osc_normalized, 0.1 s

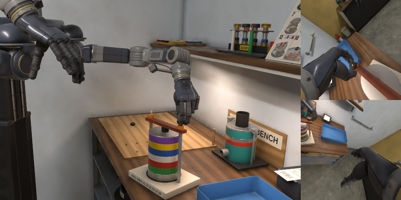R 340 -430 474, 0 0 -100, 100 0 0, 96, tips 15 -12 123, 21 106 124, 4 106 125, -13 107 122, -28 104 102. L 602 -50 272, 0 1 -100, -38 92 1, 33, tips 15 -23 124, 23 -71 126, 7 -70 125, -10 -42 58, -22 -41 53. Base. Camera 683 -1071 589, -18 95 -24, 98 19 2

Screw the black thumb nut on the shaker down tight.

[0.000, 0.000, 0.000, 0.000, 0.000, 0.000, -1.00, 0.000, 0.000, 0.000, 0.000, 0.000, 0.000, 0.000, 0.000, 0.000, 0.000, 0.000, 0.000, 0.000, 0.000, 0.000, -0.002, 0.000, 0.000, 0.006, -0.002, 0.234, 0.31, 0.000, -0.008, 0.000, 0.000, 0.000, 0.000, 0.000, 0.000, 0.000, 0.000, 0.000, 0.008, 0.003, 0.003, 0.009, 0.000, 0.000, 0.000]
